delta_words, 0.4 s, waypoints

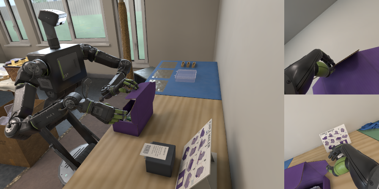R -125 440 681, 63 54 55, 65 1 -76, 22, tips 15 28 124, 23 65 125, 6 65 126, -10 40 66, -21 39 59. L -73 434 898, 89 24 -39, -22 97 10, 1, tips 15 -43 124, 21 -58 127, 2 -60 126, -10 -43 56, -22 -42 51. Base. Camera 658, -3 46 89, 100 8 0

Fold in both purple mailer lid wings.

R right 2 down 1 tipaway 0 open 1t500501499i500501501m500500500r500500500l500500500 L right 3 down 15 near 1 tipaway 1 tipleft 2 close 1t505469483i499524490m503521490r500501500l501501500 B500500500
